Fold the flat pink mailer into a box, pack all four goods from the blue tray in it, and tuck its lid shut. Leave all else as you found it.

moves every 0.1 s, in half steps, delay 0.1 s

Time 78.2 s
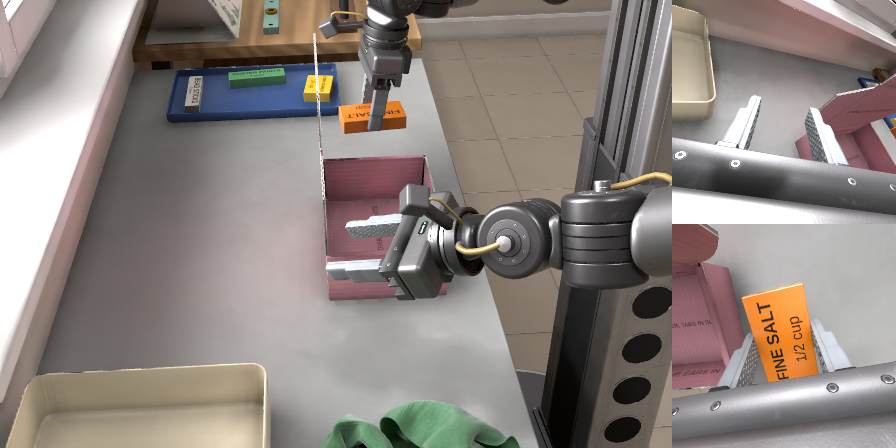C535 R504667554484599498487500599055e572622603 L491644443419538545537475589050e606598397

R498502385500508500500e407526466
R495502384499508498500e414524445
R494502386499508498500e421520432
R493502394500508500500e430516428
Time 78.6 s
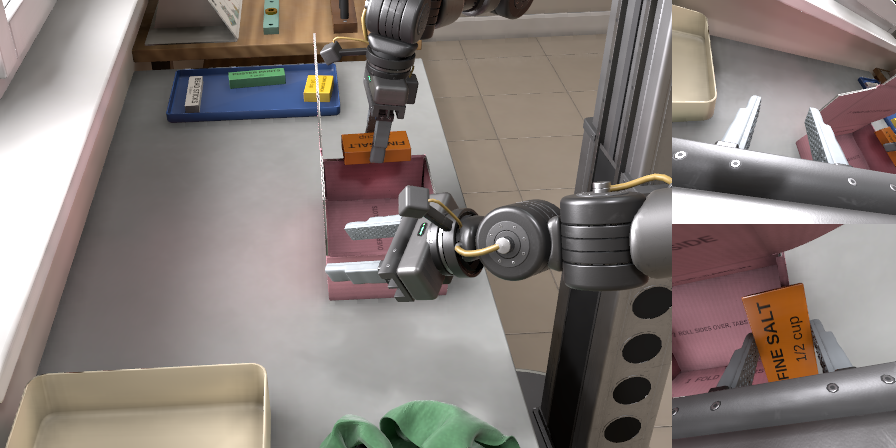C535 R504668531485599499493500600055e554627594 L491644443419538545537475589050e606598397

R494500431500506500500
R496500471
R498500496
hold
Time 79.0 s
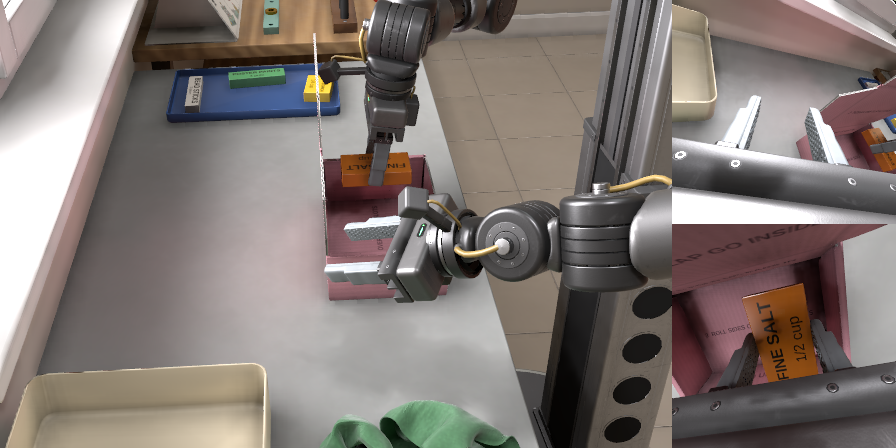C535 R503668522485599500496499600055e549628588 L491644443419538545537474589050e606598397

hold
hold
R497520499
R498542501498500501500
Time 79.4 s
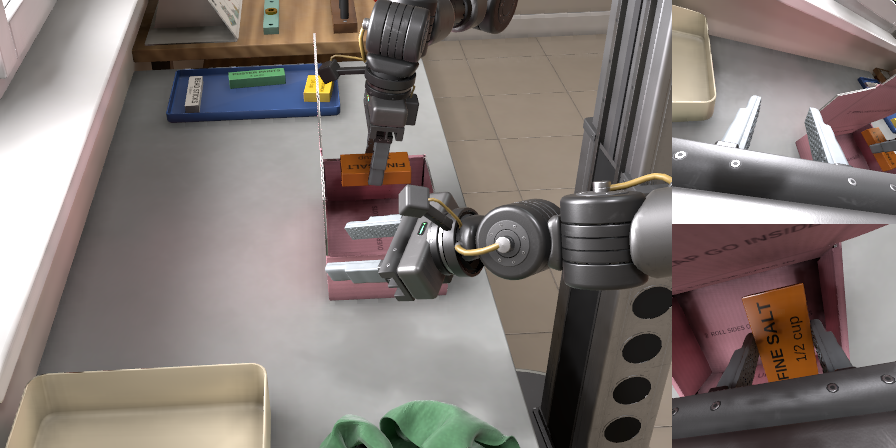C535 R503668522485599500496500600055e549628588 L491644443419538545537475589050e606598397

R498554501
R498554501498498501500
R497554499
R497552499
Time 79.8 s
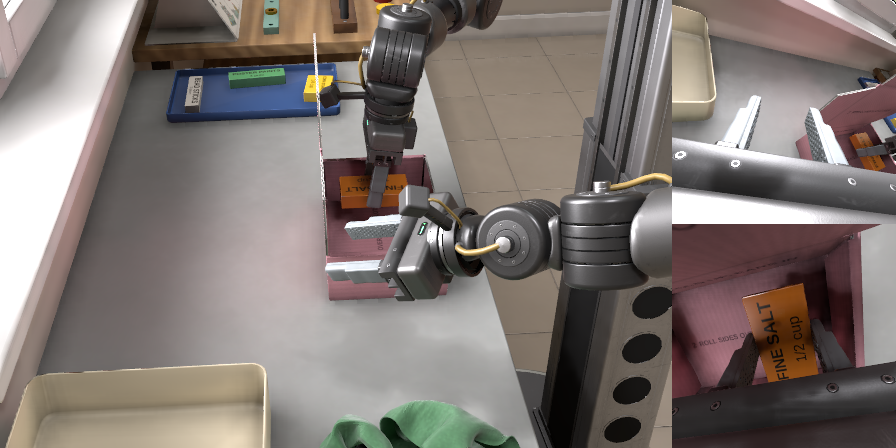C535 R503680522484599499495500600055e543627593 L491644443419538545537475589050e606598397

R500544500
R501532502
R501522502
R501514502500500500510
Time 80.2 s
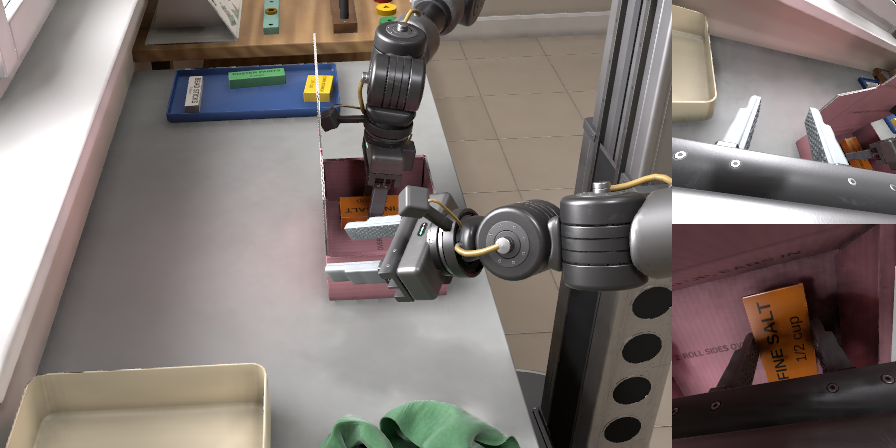C535 R502688522484599499495500600055e538627594 L491644443419538545537475589050e606598397

hold
hold
R500500500
R500494500
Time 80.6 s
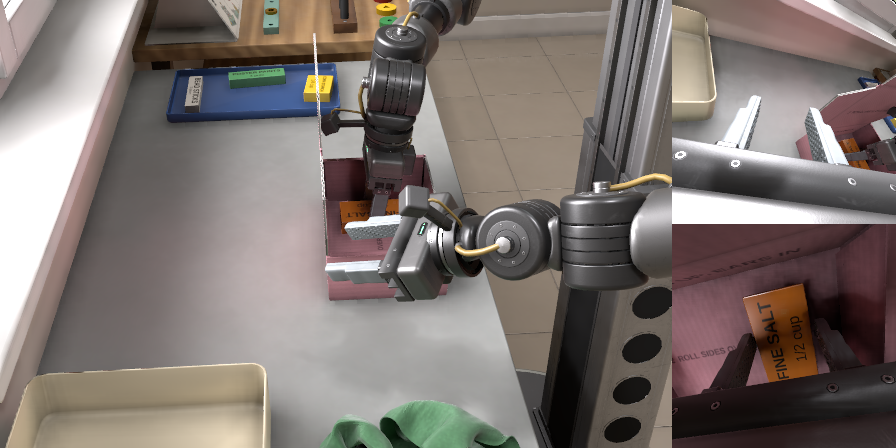C535 R503689522484599499495500600065e538627595 L491644443419538545537475589050e606598397

R499456498
R501416502500500500518
R503400519
R503408541
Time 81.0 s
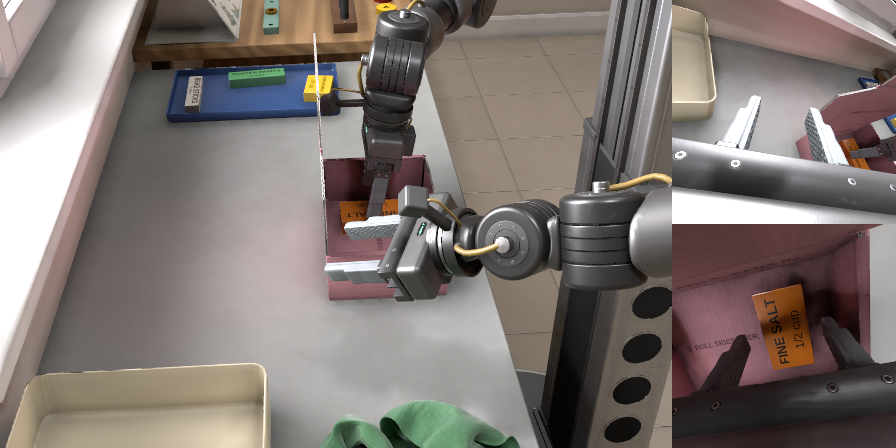C535 R503675523484599498495501600083e546627592 L491644443419538545537475589050e606598397

R501438573500502500500
R500470598
R501492614503502501500
R502498615503504501500e577478551
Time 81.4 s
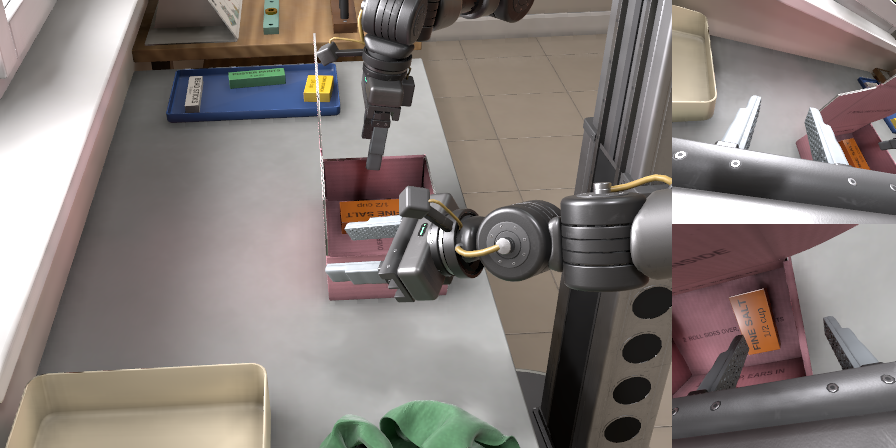C535 R503667540484599498496501600083e561625599 L491644443419538545537475589050e606598397

R503500613
R501500609
R496502612501502502500
R490504613501504502500
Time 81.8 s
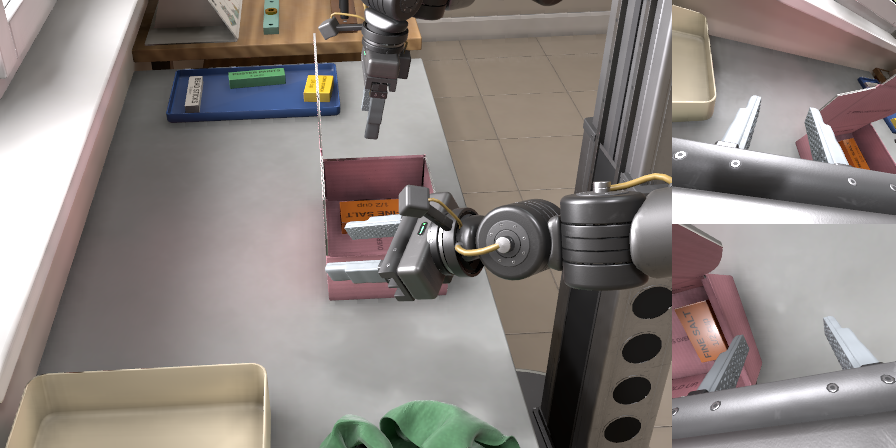C535 R503667563484599499498501600083e579621600 L491644443419538545537475589050e606598397

R481508613501506502500
R474510612503506501500
R467514608503506501500
R463516608502506499500
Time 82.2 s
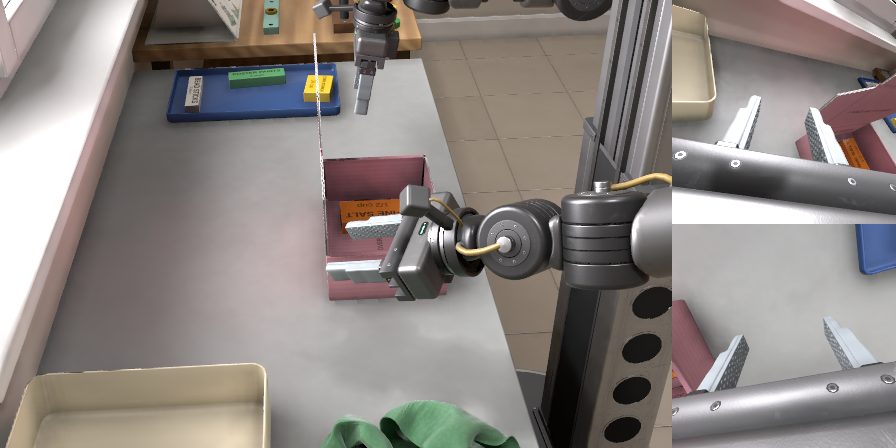C535 R498669584484599499501501600083e584621576 L491644443419538545537475589050e606598397

R463516608502506499500
R462516607502506499500e414522485
R462516607503506501500e411522505
R462516607503506501500e407518516
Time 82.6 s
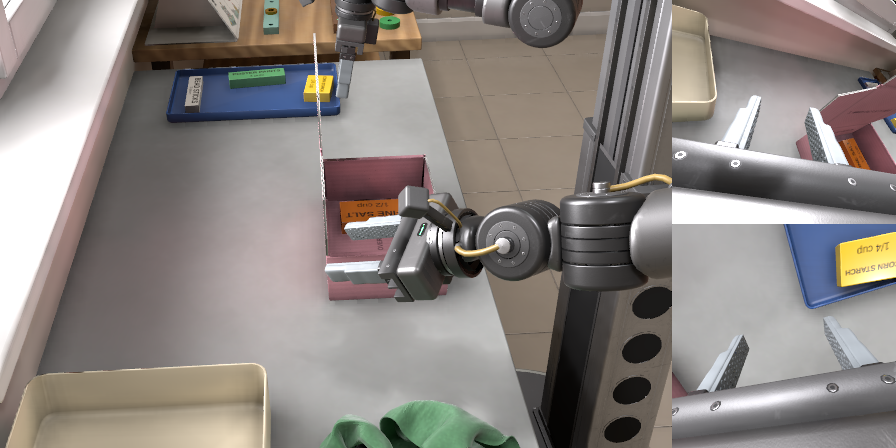C535 R492672603484599500505501600083e571625567 L491644443419538545537475589050e606598397

R461516605502506499500e407516525
R461520600500506500500e407510534
R459534588500504500500e412506529
R464546570500504500500
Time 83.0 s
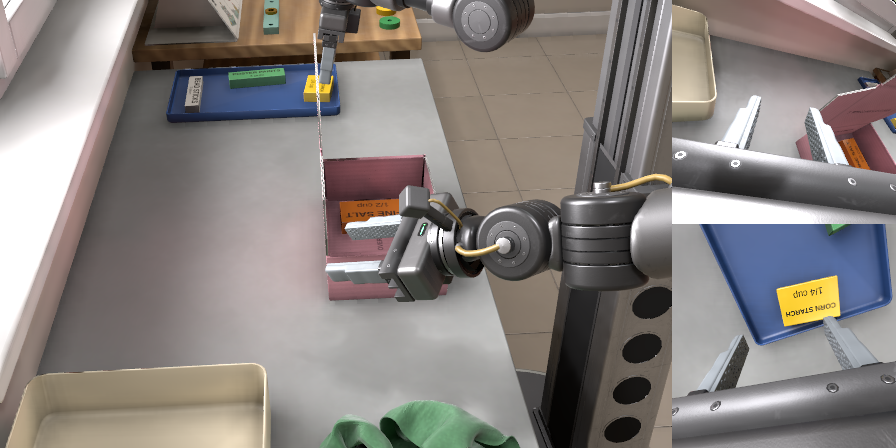C535 R484677625484599500509501600083e547628572 L491644443419538545537475589050e606598397

R475536539
R489516514
R496502500
hold
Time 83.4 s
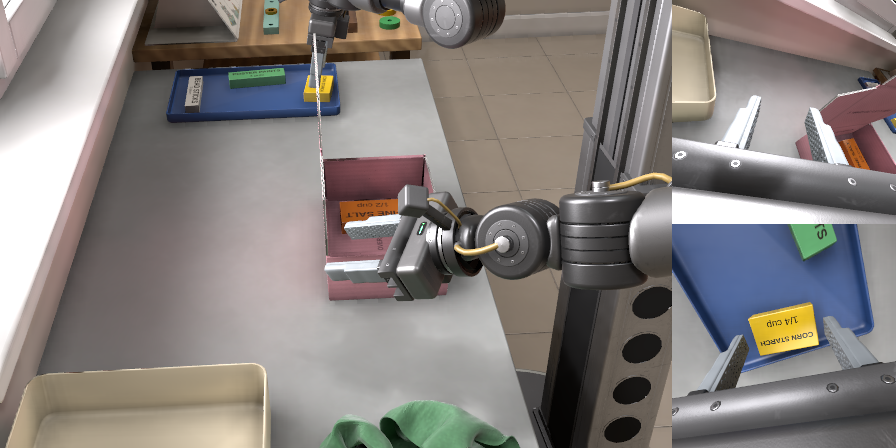C535 R481681631484599500510501600083e541628573 L491644443419538545537475589050e606598397

hold
hold
R500520500502500499500
R500538500
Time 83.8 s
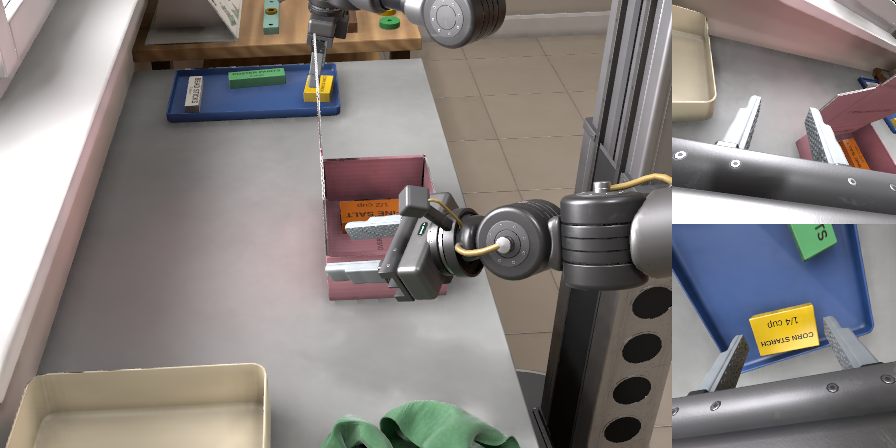C535 R480681631484599501510501600083e541628573 L491644443419538545537475589050e606598397

R500540500
R500528500
R500514500
hold
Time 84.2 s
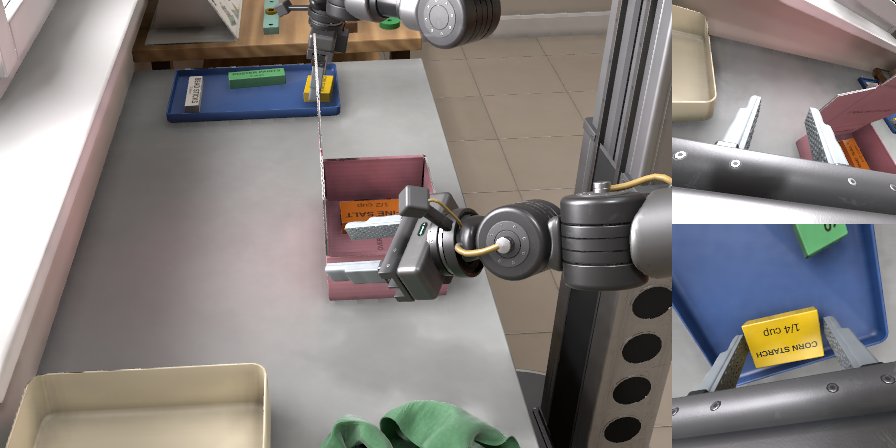C535 R480689631484599501510500600083e538627571 L491644443419538545537475589050e606598397

R500500500
R500500500500500500497
hold
hold
R500500500500500500497
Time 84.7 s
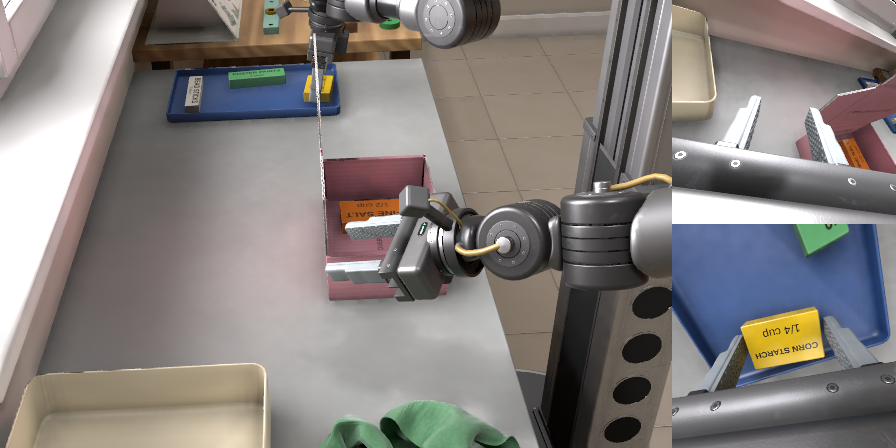C535 R480689631484599502510500600080e538627571 L491644443419538545537475589050e606598397

R500500500500500500497
R500500500500500500497
R500500500500500500497
R500500500500500500497
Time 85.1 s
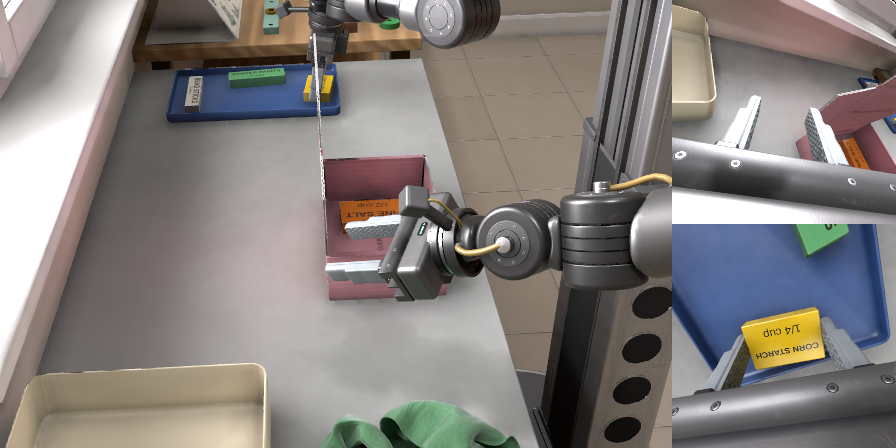C535 R480689631484599502510500600075e538627571 L491644443419538545537475589050e606598397

hold
R500500500500500500497
R500500500500500500497
R500500500500500500497
R500498500500500500497
R500488500500500500497
R502472499500500500497
R512446489500500500497
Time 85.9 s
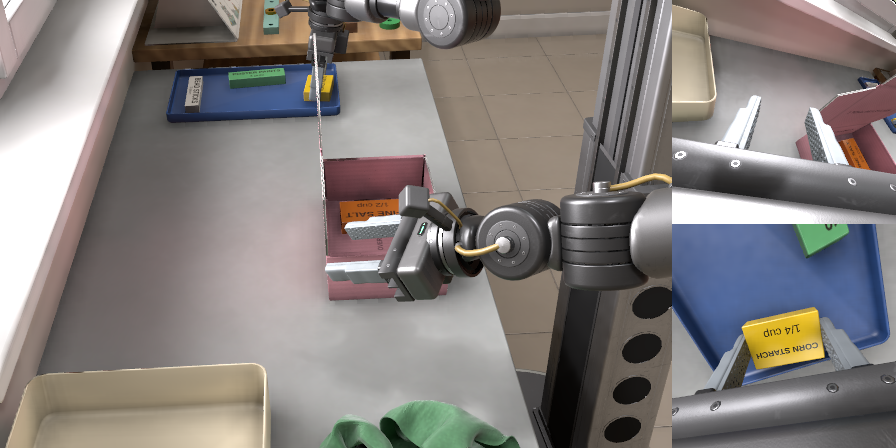C535 R480687631484599502510500600073e539627572 L491644443419538545537475589050e606598397

R522426473500498500497
R532436444500496500500
R536458417500496500497
R536476399500494500500
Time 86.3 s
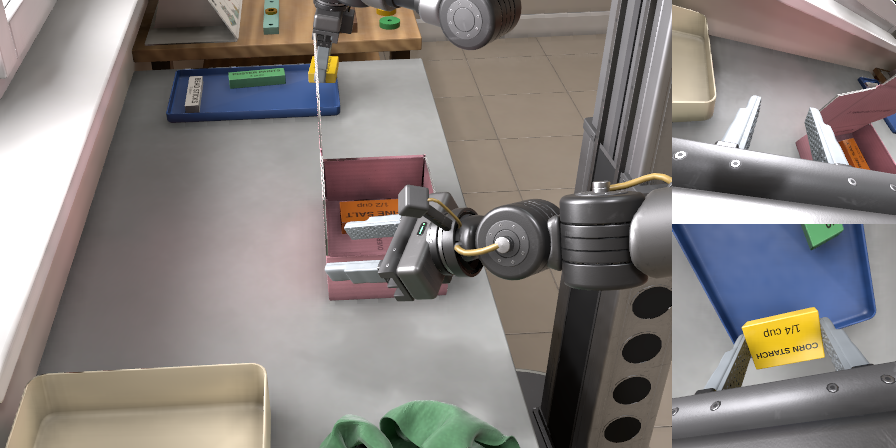C535 R485675623484599502508499600073e554628572 L491644443419538545537475589050e606598397

R535482397
R535486397498494501497
R534486398498494501500e590480517
R534486398498494501500
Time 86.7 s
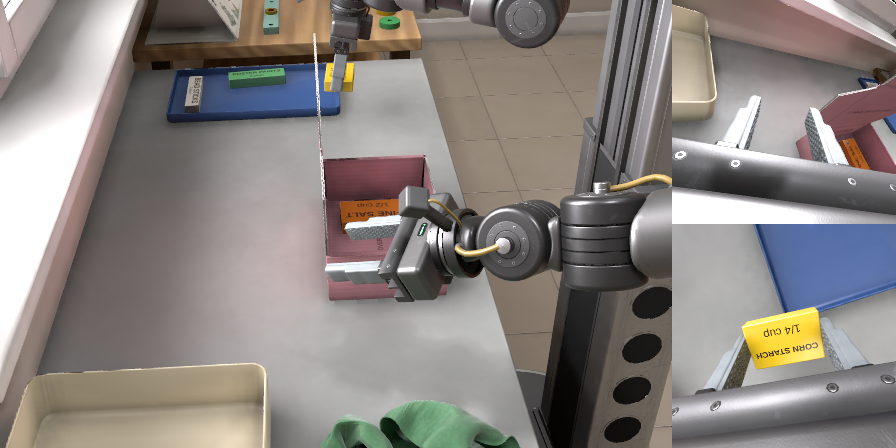C535 R491672605484599502505499600073e568626570 L491644443419538545537475589050e606598397

R534486398
R531486397498494501500
R529488393
R525490391497494499500
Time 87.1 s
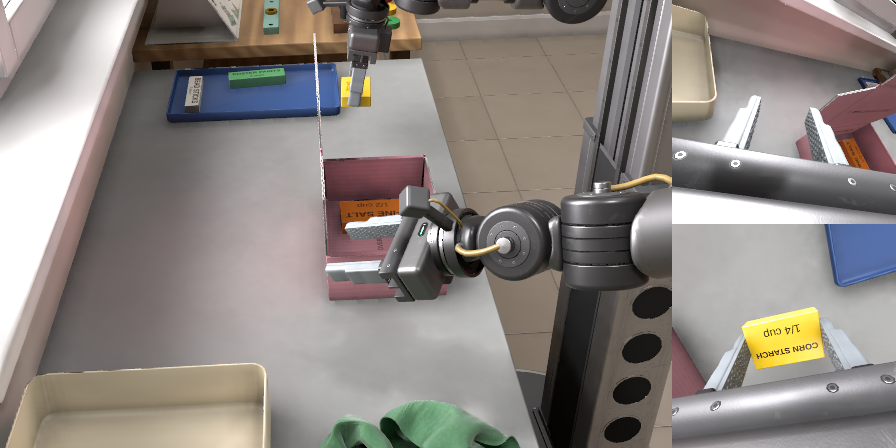C535 R499669582484599501501499600073e584620593 L491644443419538545537475589050e606598397

R521492391
R513496388497496499500
R508500386497496499500
R501502387
